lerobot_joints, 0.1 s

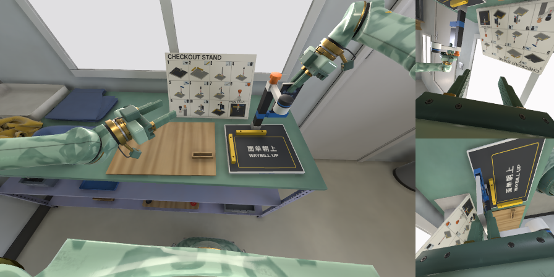R joints 108 31 -101 42 -91 108 -118, 642 -268 240, -3 41 -91, -100 -8 0, 10. L joints 89 74 -106 139 133 33 103, 479 156 252, 76 -64 -9, 64 77 0, 60. Torso joints 283. Base. Head 4 52. Camera 163 5 530, 61 4 -79, 7 -100 0
{"right_j1.pos": 108.4, "right_j2.pos": 30.9, "right_j3.pos": -100.9, "right_j4.pos": 42.1, "right_j5.pos": -90.8, "right_j6.pos": 107.8, "right_j7.pos": -118.4, "right_grip.pos": 9, "left_j1.pos": 89.5, "left_j2.pos": 74.1, "left_j3.pos": -106.0, "left_j4.pos": 138.5, "left_j5.pos": 133.1, "left_j6.pos": 33.3, "left_j7.pos": 103.1, "left_grip.pos": 54, "t1.pos": 283.0, "forward.pos": 0.0, "left.pos": 0.0, "turn_left.pos": 0.0, "pan.pos": 3.9, "tilt.pos": 52.5}

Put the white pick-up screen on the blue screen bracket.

{"right_j1.pos": 107.8, "right_j2.pos": 31.1, "right_j3.pos": -100.7, "right_j4.pos": 42.5, "right_j5.pos": -90.8, "right_j6.pos": 107.1, "right_j7.pos": -118.0, "right_grip.pos": 8, "left_j1.pos": 89.5, "left_j2.pos": 74.1, "left_j3.pos": -106.1, "left_j4.pos": 138.6, "left_j5.pos": 133.1, "left_j6.pos": 33.3, "left_j7.pos": 103.1, "left_grip.pos": 54, "t1.pos": 283.1, "forward.pos": -0.1, "left.pos": -0.2, "turn_left.pos": 0.0, "pan.pos": 3.9, "tilt.pos": 52.5}
